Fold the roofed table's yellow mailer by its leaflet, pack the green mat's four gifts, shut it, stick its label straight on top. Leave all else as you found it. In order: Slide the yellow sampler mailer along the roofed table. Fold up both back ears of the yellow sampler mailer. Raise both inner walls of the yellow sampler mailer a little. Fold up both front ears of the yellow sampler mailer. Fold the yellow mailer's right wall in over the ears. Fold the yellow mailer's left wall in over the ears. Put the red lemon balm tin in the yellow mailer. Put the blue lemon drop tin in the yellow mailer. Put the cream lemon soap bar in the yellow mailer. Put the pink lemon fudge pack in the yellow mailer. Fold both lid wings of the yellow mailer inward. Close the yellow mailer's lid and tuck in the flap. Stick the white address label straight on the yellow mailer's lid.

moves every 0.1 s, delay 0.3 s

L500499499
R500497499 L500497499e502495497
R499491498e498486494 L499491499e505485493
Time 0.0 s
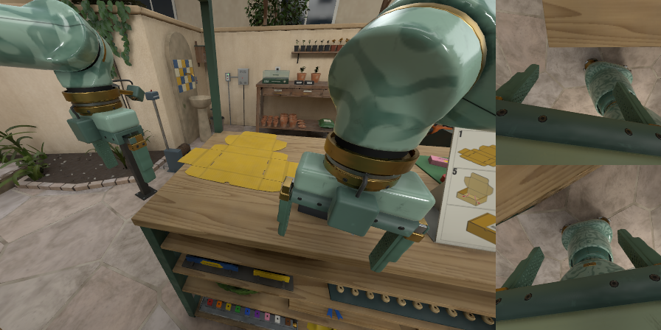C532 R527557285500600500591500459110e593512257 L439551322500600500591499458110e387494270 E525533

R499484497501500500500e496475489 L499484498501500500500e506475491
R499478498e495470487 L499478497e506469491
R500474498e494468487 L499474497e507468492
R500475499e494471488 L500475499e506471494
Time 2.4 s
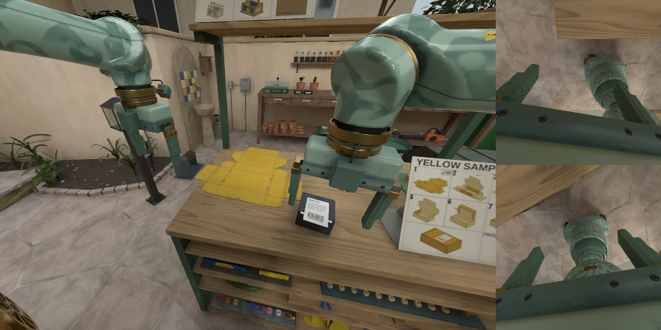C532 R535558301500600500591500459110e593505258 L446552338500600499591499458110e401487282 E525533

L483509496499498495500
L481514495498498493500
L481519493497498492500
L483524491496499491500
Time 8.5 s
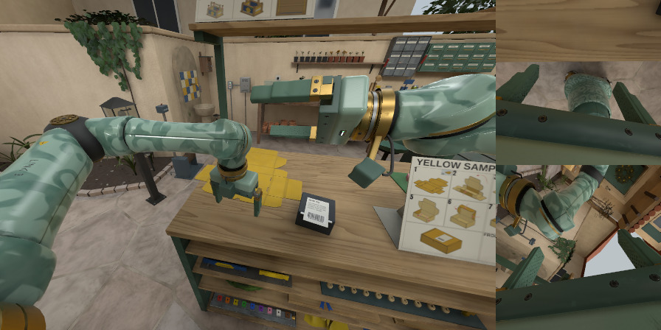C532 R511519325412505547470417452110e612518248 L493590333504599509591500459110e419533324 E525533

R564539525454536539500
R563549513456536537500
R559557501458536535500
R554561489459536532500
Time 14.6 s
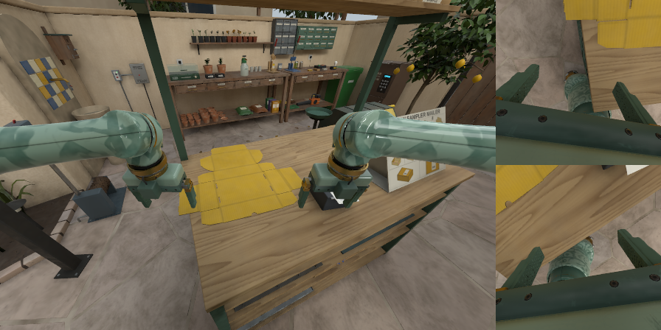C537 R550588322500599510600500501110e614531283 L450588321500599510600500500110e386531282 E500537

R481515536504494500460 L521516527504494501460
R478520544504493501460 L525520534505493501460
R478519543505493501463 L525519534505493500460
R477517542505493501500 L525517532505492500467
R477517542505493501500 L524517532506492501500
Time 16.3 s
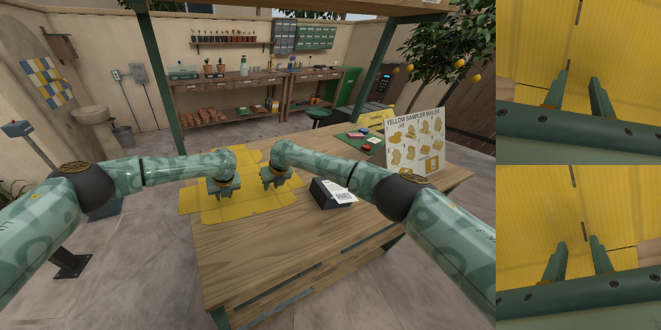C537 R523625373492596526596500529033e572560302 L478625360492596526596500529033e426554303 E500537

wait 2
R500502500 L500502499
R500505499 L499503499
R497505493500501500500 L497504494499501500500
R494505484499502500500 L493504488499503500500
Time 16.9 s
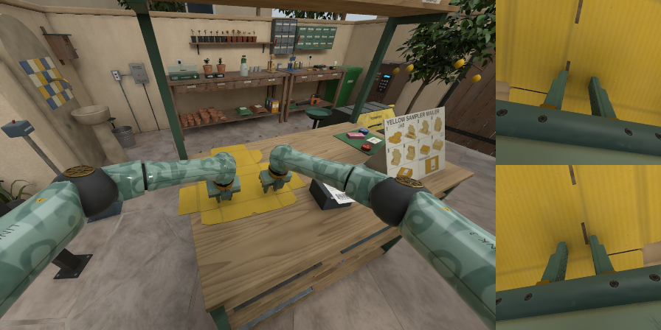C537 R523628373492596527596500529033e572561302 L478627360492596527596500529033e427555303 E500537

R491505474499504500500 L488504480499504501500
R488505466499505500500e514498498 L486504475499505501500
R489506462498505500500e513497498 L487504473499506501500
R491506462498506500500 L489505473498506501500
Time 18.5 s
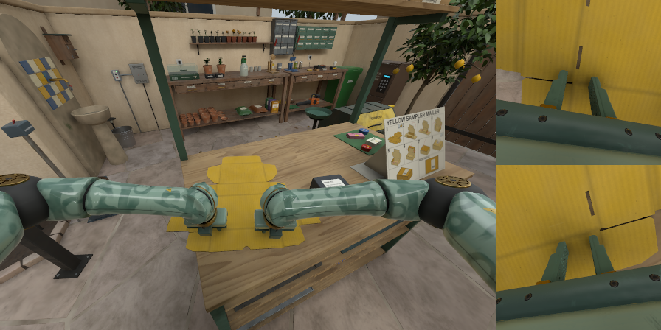C537 R519627324501595530600500498032e589557299 L473627326501596530600500498033e404554296 E500537

R507507470497506500500 L509506481498506501500
R505507478497504500500 L506506486498504501500
R504507485 L504506490
hold
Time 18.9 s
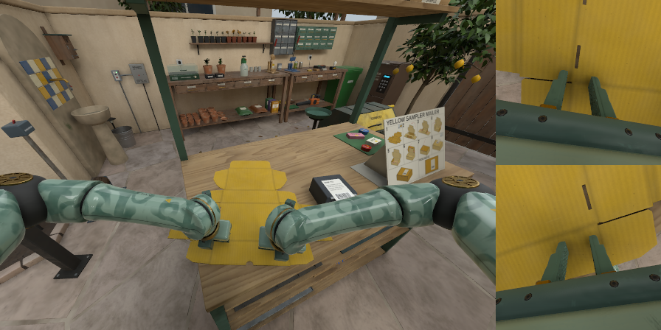C536 R522627310504595530599500488032e591557298 L477627318504596529599500488032e406554297 E500537

hold
L501506498499501500500
hold
hold
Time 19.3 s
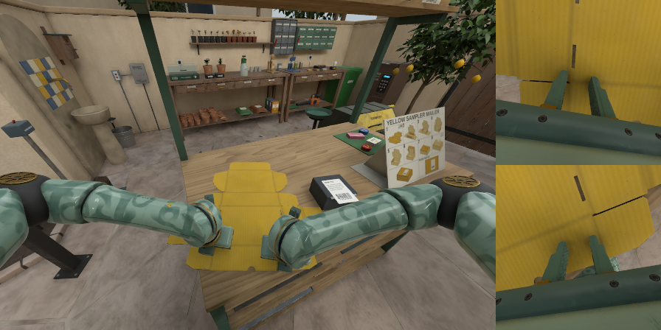C537 R523627306504595529599500485032e591557298 L478627315504596528599500486032e406554297 E500537

R497507492498502500500 L498505497499502501500
R493507488498504500500 L494505496499504501500
R486507484498506501500 L488506495499506501500
R480507482497507501500 L483506495499507501500
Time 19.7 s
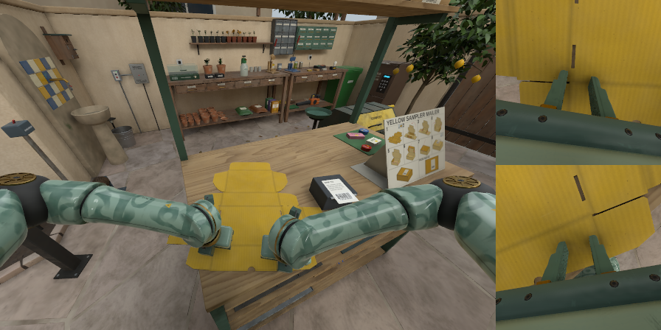C537 R523627306504595529599500485032e590556298 L478627315505596529599499485032e405554296 E500537

R481508483497507500500 L483506497499506501500
R486507488498505501500 L487506498499505502500
R492507492498502501500 L492506499
hold
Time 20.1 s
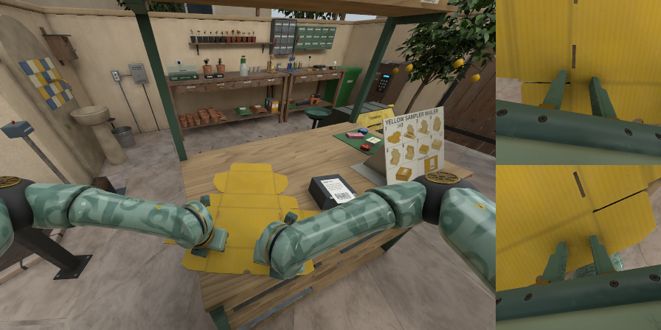C537 R517627301507596528597500476031e581556302 L473627314508596528597499476034e398554293 E500537

hold
R498507497
L496505500
R499503498 L498501500
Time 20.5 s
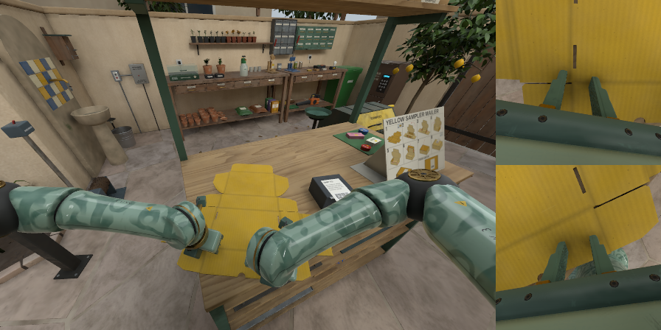C537 R515627299508596528596500473033e579556302 L471627314509596527596499473034e397554292 E500537

R500497500 L499496501
R501486508 L501485509
R503477519499500501540 L502476519499500500540
R510480529497498501540 L499479527497498500540
R517488535495496502540 L495488531494496501540
R520491539494495502539 L493493533493495501537
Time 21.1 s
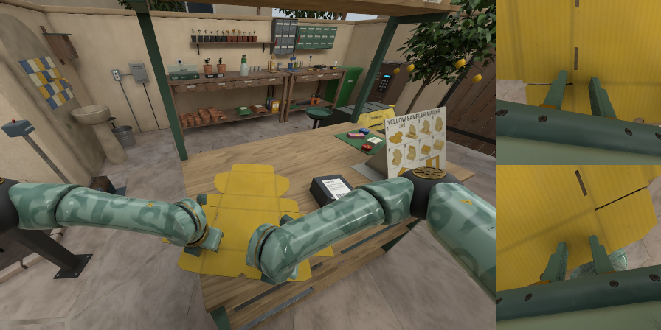C537 R516623302507596527596500473033e582552302 L472622316508596527596500473035e399550293 E500537

R520492539494495502500 L493493533493495500500
R519492538494495503500 L493492533493495500500
R519492538494495503500 L493493533493495500500
R520492539494495502500 L494493533494495500500
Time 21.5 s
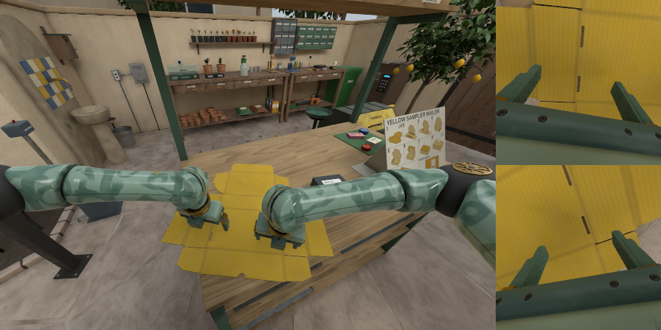C537 R523617317504598519598501479110e593550298 L470617330506598518598498479110e401546295 E500537

R520492539494495502500 L493493533494496500500
R519493538494495502500 L493495533493496500500
R519498536494495502500 L494501532494495501500
R515513528496496501500 L495515522496496501500
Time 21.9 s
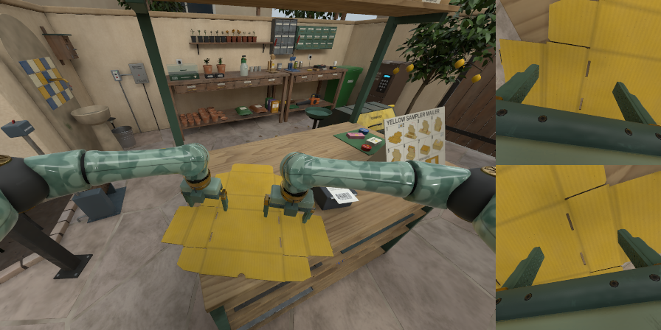C537 R532614335499600509599503486110e596550296 L467614345505600508599496486110e409545298 E500537

R509528518498498501500 L497527511
R503530510 L498529506
R501525506 L500524504500500500500
R500519502 L500519503
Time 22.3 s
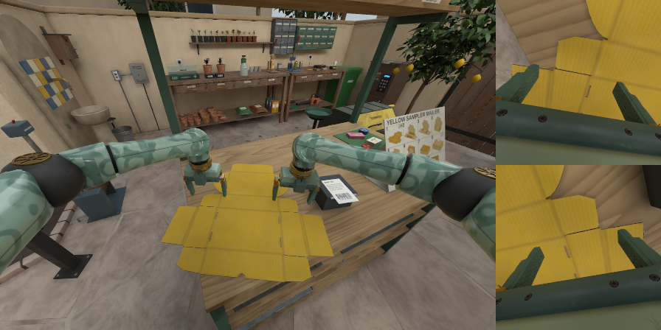C537 R539617349496600500600505492110e592554298 L464618357504600499600496492110e418550301 E500537

R500514500 L500514500
R499507499 L500507499
R499502499
hold
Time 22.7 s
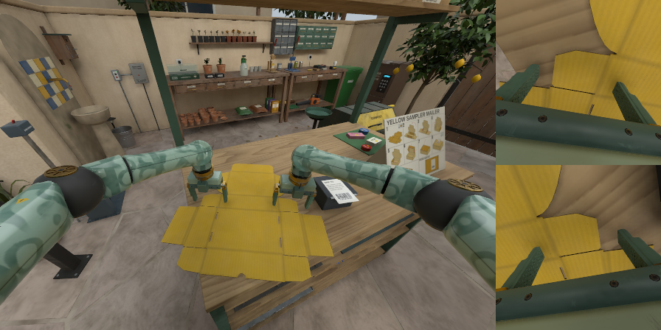C537 R539627351495600500600505492110e589560298 L465628358504600499600495492110e421555302 E500537

hold
R491500500 L508502499
R484500500 L515500499
R485500501 L516500499
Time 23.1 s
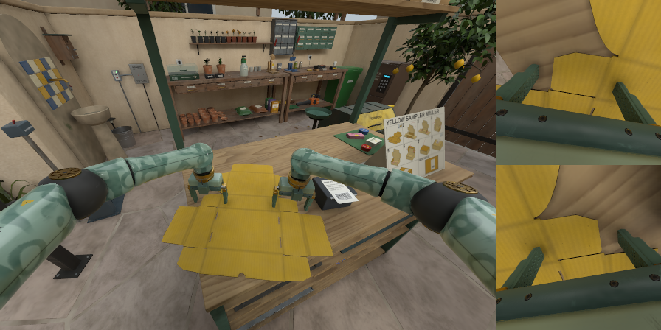C537 R539628352496600501600504492110e589560298 L465628359504600500600496492110e422556302 E500537

R490500500 L512500499
R495500500 L507500499
R496499500 L503499499
R496495500 L503496499
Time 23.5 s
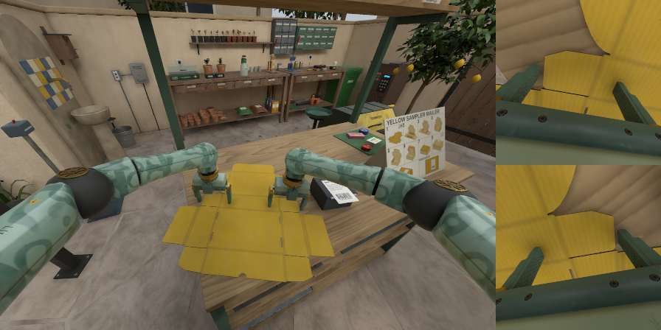C537 R534628352496600500600504492110e585560299 L470628358504600499600496492110e426556303 E500537

R496491499 L504491499
R495486499 L506485498
R493482499 L507482498
R489479500 L510480499
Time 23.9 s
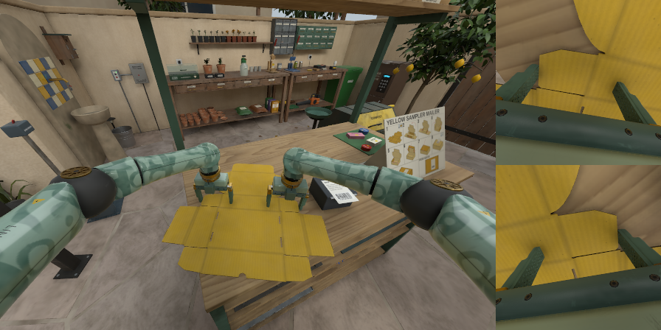C537 R534627352497600501600503492110e585559299 L470627358503600499600497493110e425555302 E500537

R490483499500500502500 L510483499500500498500
R502500499501499508500 L498500499500501492500
R515518498501499513500 L485518500499501487500e474514492
R513517499501500514500 L487517500499500486500e476514492
